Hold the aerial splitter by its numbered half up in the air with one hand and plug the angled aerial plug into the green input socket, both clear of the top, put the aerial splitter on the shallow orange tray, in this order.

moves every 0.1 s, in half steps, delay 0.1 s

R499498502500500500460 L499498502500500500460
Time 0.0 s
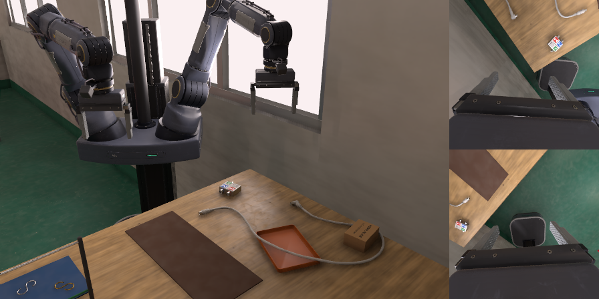C524 R423600506500600500400500501110e372531565 L540597540500600500400500501110e503521607

R503500502498502496460 L502506494500498500460
R512502501494504491460 L506520482500494500460
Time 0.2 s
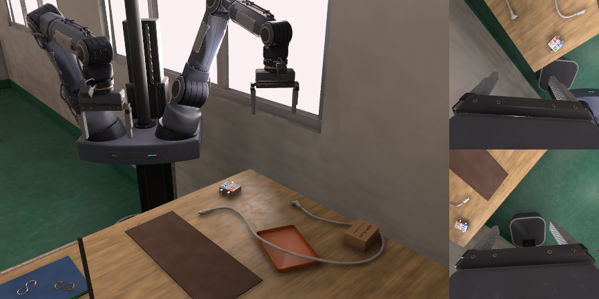C524 R423600506500600500400500501110e372531565 L540597540500600500400500501110e503521607

R520504500489508484500 L513536462499488502500
R528506499484510478460 L520550447499482502460
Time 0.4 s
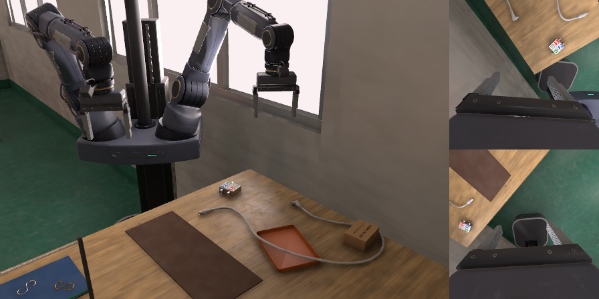C524 R424601506504600498400504503089e371530566 L541599537499600500400499498096e504521605

R534508498482512474460 L522560437499480502460
R535508496480512473460 L524562435499480502460
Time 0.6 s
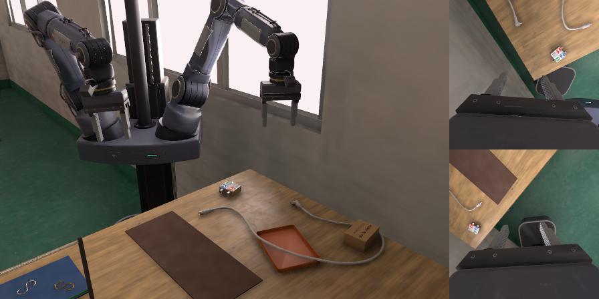C524 R429602506514598490401515508053e368528568 L544607529498600500401498490060e508525594

R534506498480512473473 L524562435499480502467
R534506498480512473500 L525562434499478502500
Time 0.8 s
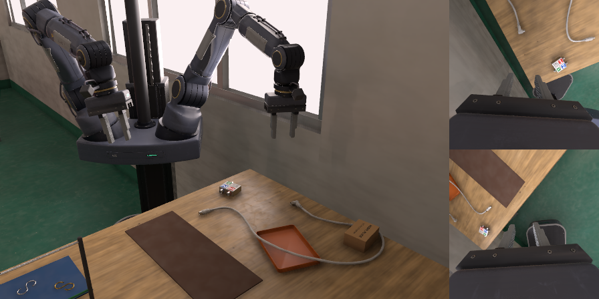C524 R433603505523596482404525511026e366527571 L547614522497600500402497483031e511530587

R535506496482514471500 L524562435499478502500
R532506497482512471500 L524560435497480500500
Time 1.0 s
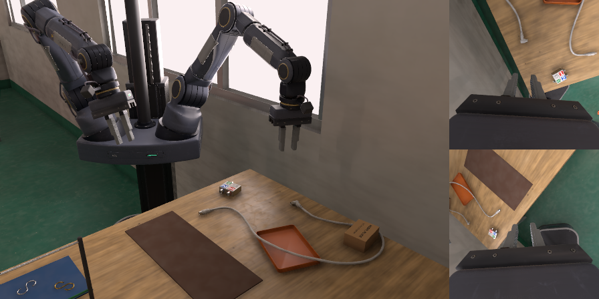C524 R437604505531591474407535513026e365526572 L550621515497600500403497475027e514535579

R532504497480512473500 L524560435496480502500
R531506498482512474500 L522560437496480502500
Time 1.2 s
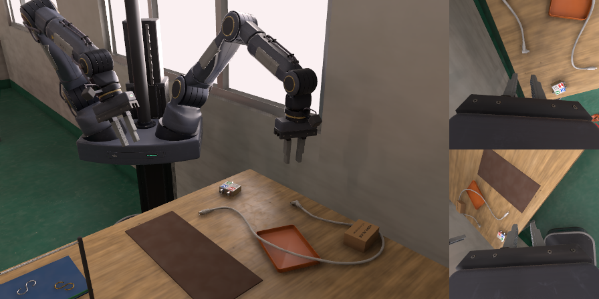C524 R439604504537587469411543514026e364525573 L551625510496600499405496470027e515538575

R534506498480514473500 L522566441499482502500
R532504497480512473500 L516566455500486500500
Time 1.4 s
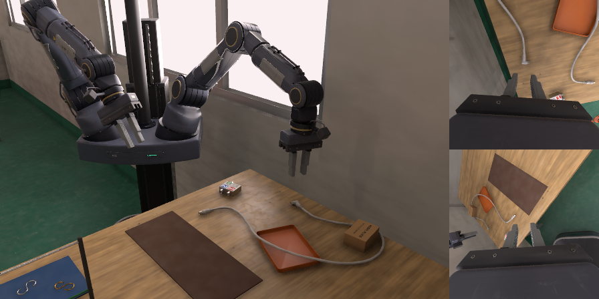C524 R443605504544581461416552515026e364525575 L554632503495600498407495463027e518545569

R528502499482510477500 L510558473498490499500
R520500500487508480500 L504546488
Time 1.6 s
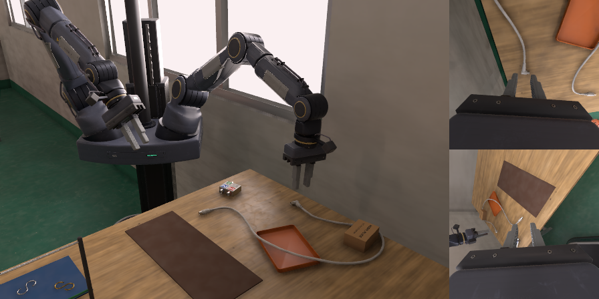C524 R446606503549574454422561515026e366524576 L556639498495600498409495458027e519552563

R512498501491506488500 L500526497
hold
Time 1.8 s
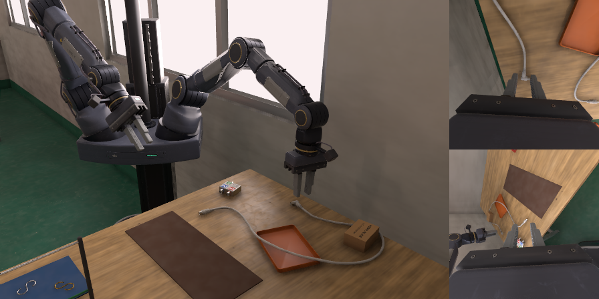C524 R449606503552568449427567514026e369523578 L556644497495600498410495457027e520555560

hold
hold
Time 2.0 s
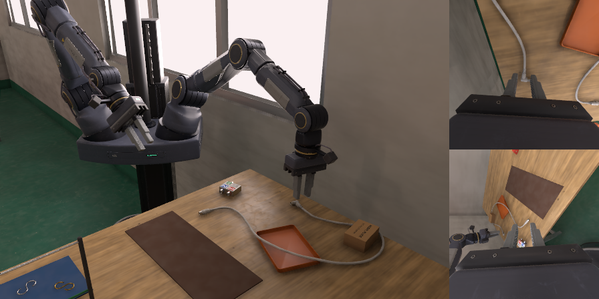C524 R449606503552568449427567514026e370523578 L556645497495600497410495457027e520556560

L498498503
hold
hold
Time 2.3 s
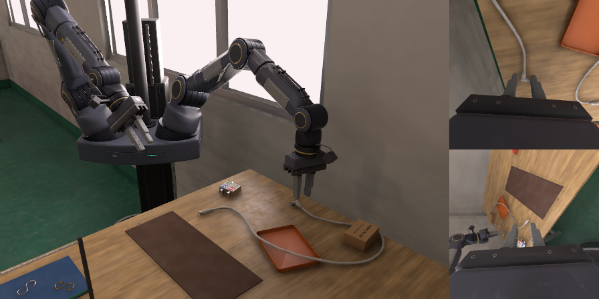C524 R449606503552568449427567514026e370523578 L556645498495600497410495457027e520555561

R498498503
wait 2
R498498503 L499500502
L497510500
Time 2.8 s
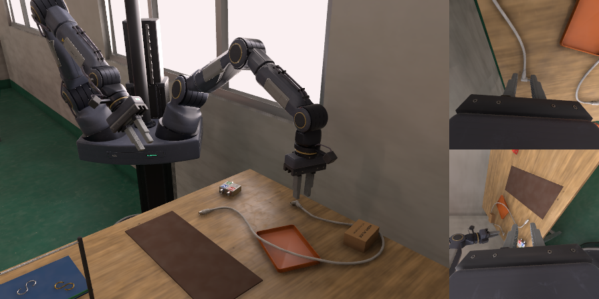C524 R449606503552568449427567514026e370523578 L556645498496600497410495457027e520555561

L497522500498500496500
R499498502 L496534502499502494500
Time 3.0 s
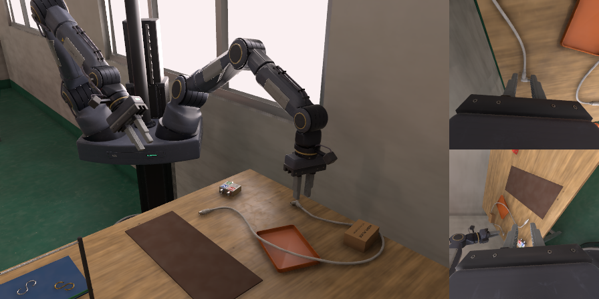C524 R449606504552568449427567514026e370522578 L556646497496600497410495457027e521556560

L496536502499502494500
L496530502
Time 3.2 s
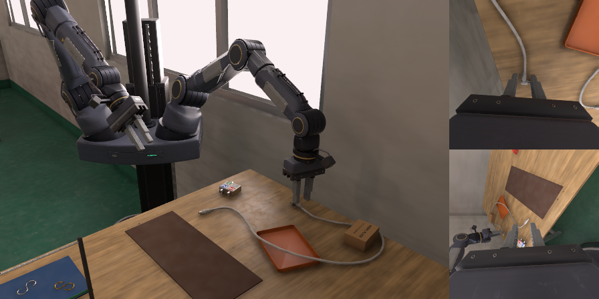C524 R449606503552568449427567514026e370522578 L556649497498600497409497458027e520556560

L497518500
L499508502
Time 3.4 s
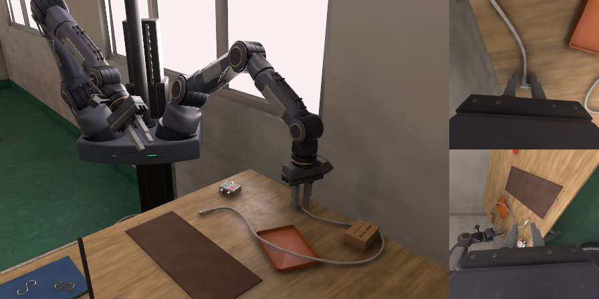C524 R449606503552568449427567514026e370522578 L556653497499600497409498458027e520557559

hold
hold
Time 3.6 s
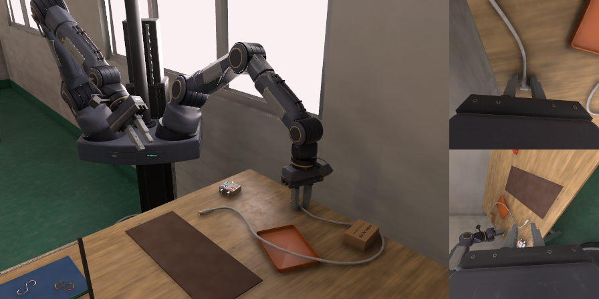C524 R449606503552568449427567514026e370522578 L556654497499600497409498458027e521558558

L497496500500500500473
hold
hold
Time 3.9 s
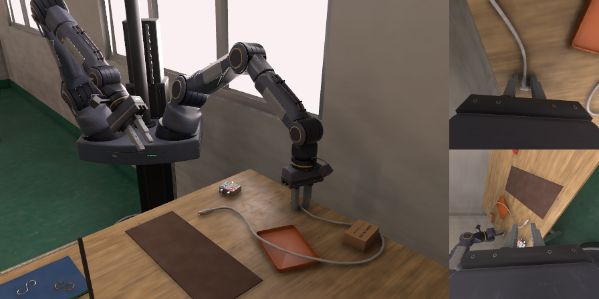C524 R449606503552568449427567514026e370522578 L556654497499600497409498458027e521558558

hold
hold
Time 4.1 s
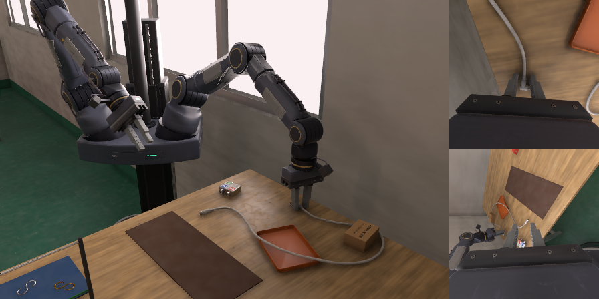C524 R449606503552568449427567514026e370522578 L556654497499600497409498458017e521558558

hold
hold
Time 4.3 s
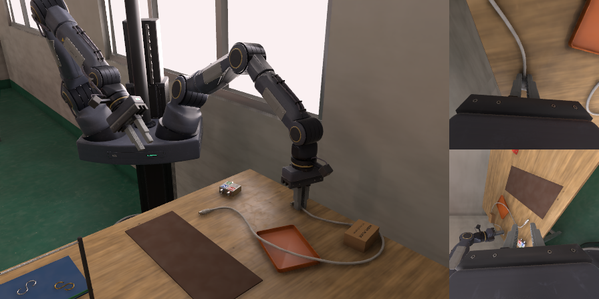C524 R449606503552568449427567514026e370522578 L556654497499600497409498458009e521558558

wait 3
L498496503
hold
L498496503
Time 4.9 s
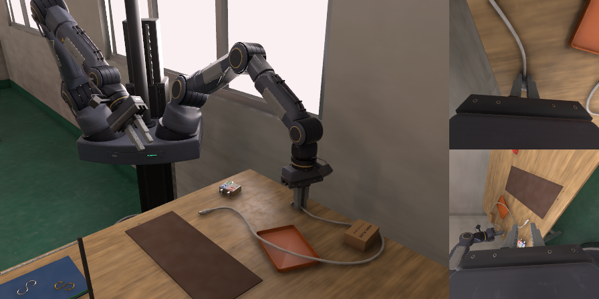C524 R449606503552568449427567514026e370522578 L556654497499600497409497458009e521558559

hold
hold
R502498501498500496500 L505480496496500495500
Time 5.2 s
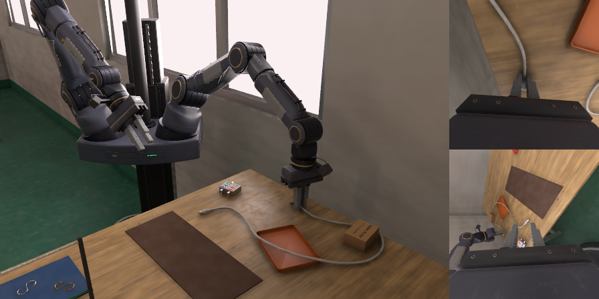C524 R449606503552568449427567514026e370522578 L556654498499600497409498458009e521558559

R506498502498502493500 L514460488493498490500
R509502502494504491500 L523436480486498485500
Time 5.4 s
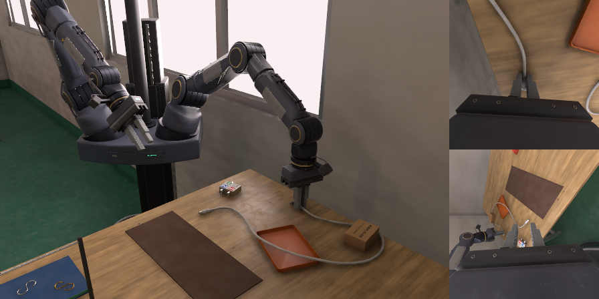C524 R449606503553567449428568514026e370523578 L556653497500600496409498458009e520557559

R512500501491506488500 L531422476483498480500
R513500500491506488500 L534412475481498478500
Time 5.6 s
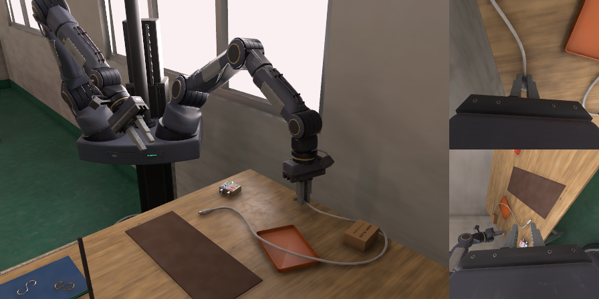C524 R450606503554565447430570514026e372522579 L558647495505600492409501458009e519554560

R514500501491506488500 L532412474481498478500
R514502501491506488500 L534410471481498476500
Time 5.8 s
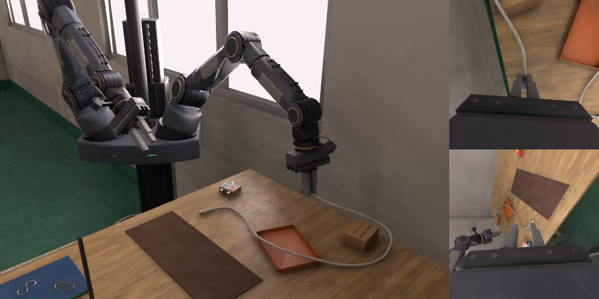C524 R452606503556560443434574513026e378522581 L563636492515598484410506456009e516548564

R513500502491506486500 L534410471481498476500
R513500500492506487500 L532410474480498477500
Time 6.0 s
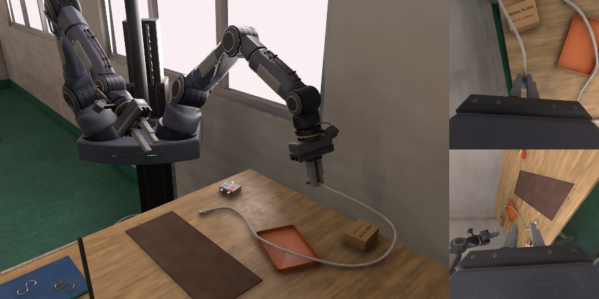C524 R454606503557556440438577512026e382522582 L567627488523595478411511455009e514544565

R513500500491506488500e544504511 L534410475480498477500
R513500500491506488500e547506510 L533408472480498477500
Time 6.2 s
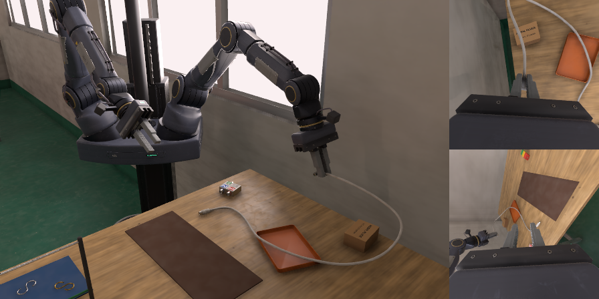C524 R455606503559551437442581511026e386522583 L570618486531591471413515454009e512542567

R512500501490506487500 L528412473481498478500
R513500500490506487500 L501416478485492486500
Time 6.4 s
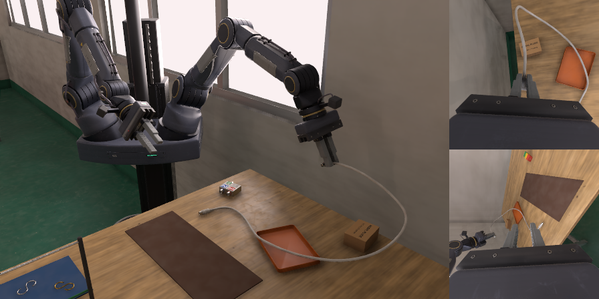C524 R457607503559547434446583510026e390523585 L574609483538586465414519452009e511540568

R512500501491506488500 L464434485490486497500
R512500501492506487500 L425466496498482509500
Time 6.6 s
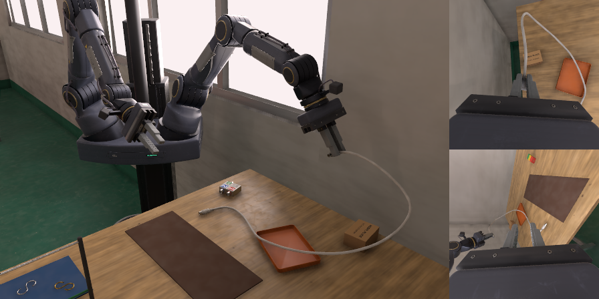C524 R458607503560542432449586508026e394523585 L573601480542583463417519448009e508537569

R512500501491506486500 L397500508506480522500
R513498500490506487500 L388516513508480529500
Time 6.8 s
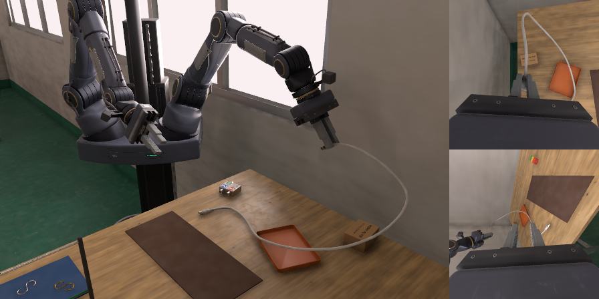C524 R460607502560537429454588507026e398525585 L565598480541585466419515443009e504535569

R513500500491506488500 L384518515510480530500
R512500501491506488500 L381518516512480531500
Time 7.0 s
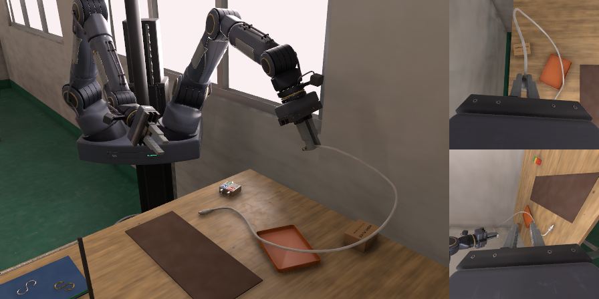C524 R461607502560533427457590505026e399525585 L556600481536588470422510439009e502534569

R512500501491506488500 L382518514512480531500
R512500501491506488500 L382518514512480531500
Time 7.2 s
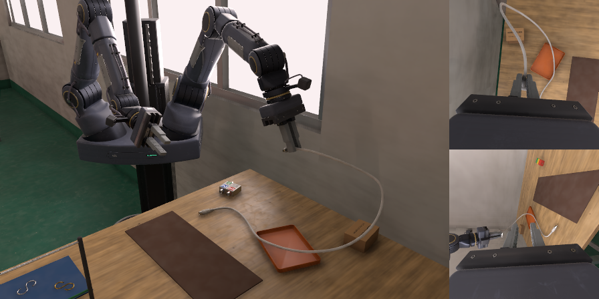C524 R462607502560528425461592503026e403527585 L544602482528593475426504433009e499533569

R513498500490506487500 L379518514510480530500
R513500500491506486500 L379516514509480532500
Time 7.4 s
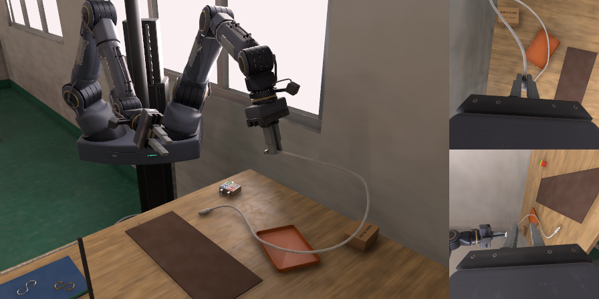C524 R464607502559522423466594501026e408529584 L529604483517597482432498427009e496532568

R515500496492506487500 L382514514509480532500
R517500490491504488500e536524495 L383514512512480531500
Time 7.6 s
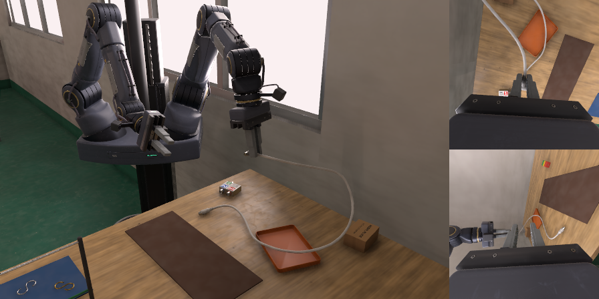C524 R465607502559518421470595499026e409531584 L519606484510598485437494423009e495532568

R521500486492504491500e536526492 L380516513512480531500
R519502482495504494500e526522489 L379514512510480530500
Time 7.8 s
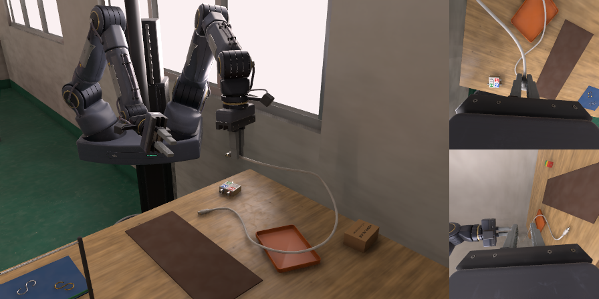C524 R467608501558513420474596497026e413533583 L507608485500599489443491418009e494532567

R516502479e514516488 L383514512508480529500
R510502483 L404510511506484525500
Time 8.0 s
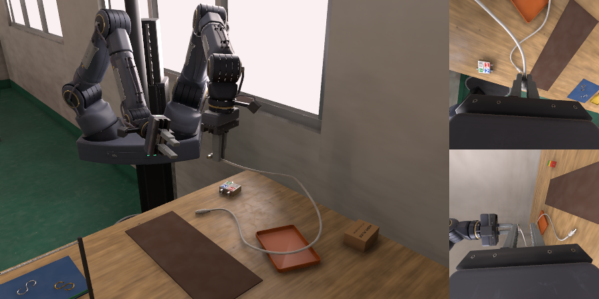C524 R470608498557510418476597495026e416536582 L492610487487599493453487413009e491532567

R506500489 L431506508506488519500
R502498497 L464502505
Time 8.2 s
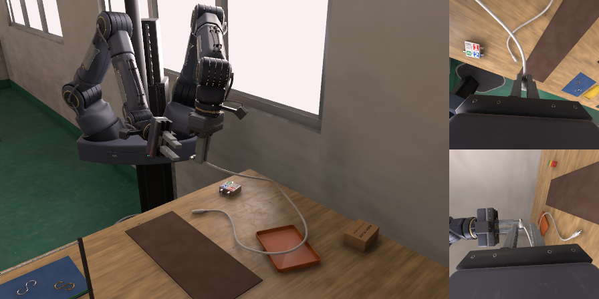C524 R471608496557510418476597495026e417537581 L484611487481598494458486410009e491532566

hold
hold
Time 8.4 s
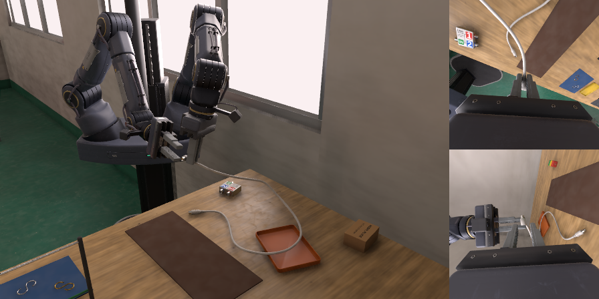C524 R471608496557510418476597495026e417537581 L480611488477597495461486409009e490532566

L499496502500500500500
hold
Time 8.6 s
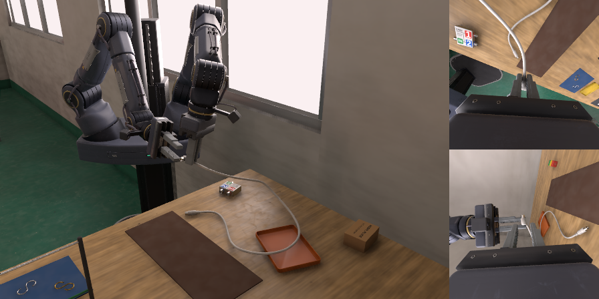C524 R471608496557510418476597495026e417537581 L480611488477597495461486409009e490532566

R499498502
hold
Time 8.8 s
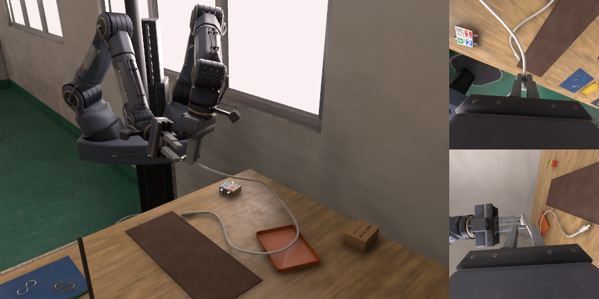C524 R471608496557510418476597495026e417537581 L480611488477597495461486409009e490532566

hold
hold
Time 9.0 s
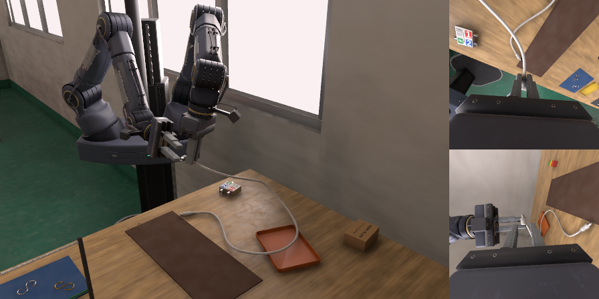C524 R471608496557510418476597495026e417537581 L480611488477597495461486409009e490532566

hold
R505498494496498502500
R511498486492496504500
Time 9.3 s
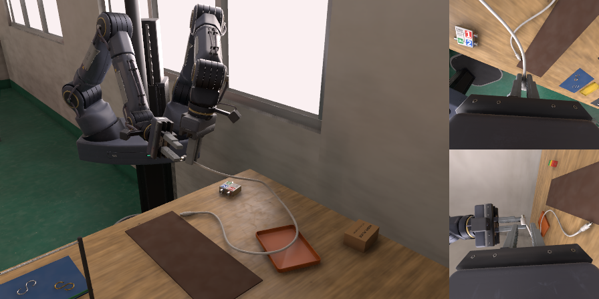C524 R472608496557510419476597495026e417537581 L480611488477597495461486409009e490532566

R516500479492496504500
R518500476493498502500
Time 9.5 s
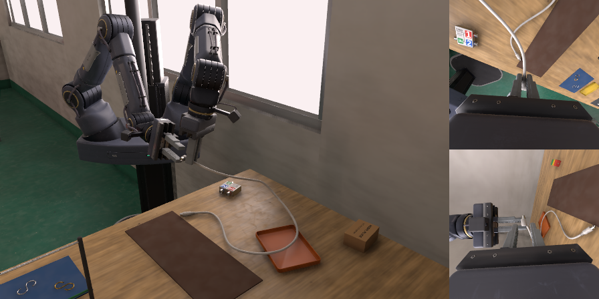C524 R473608494558508419474596491026e418538580 L480611488477597495461486409009e490532566

R514500481
R508498486
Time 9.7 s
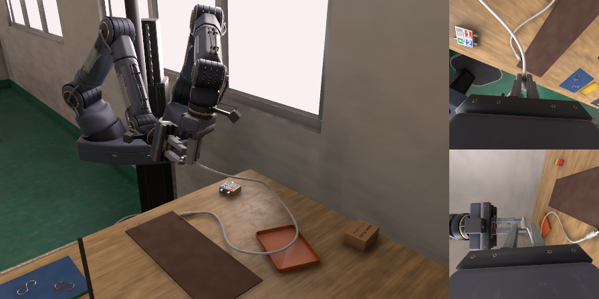C524 R476609491559507419474596489026e419540578 L480611488477597495461486409009e490532566

hold
hold
